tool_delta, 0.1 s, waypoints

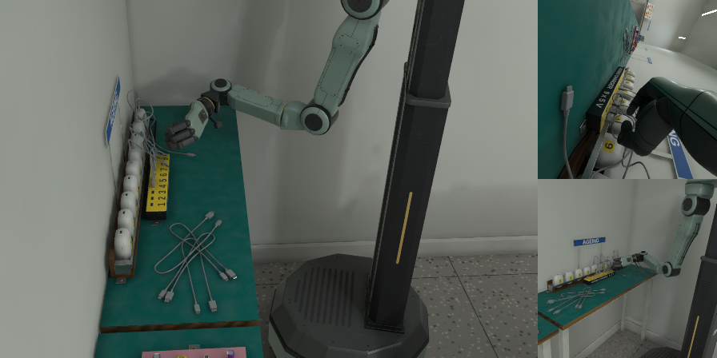R -285 1031 1710, -88 38 -28, 25 -13 -96, 5, tips 23 39 128, 24 74 131, 8 52 89, -13 48 80. Base. Camera 1114, 2 56 83, 100 -4 0

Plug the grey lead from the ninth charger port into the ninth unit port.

R506485481508537510501t500499500i500500500m500500500r500500500 B500500500
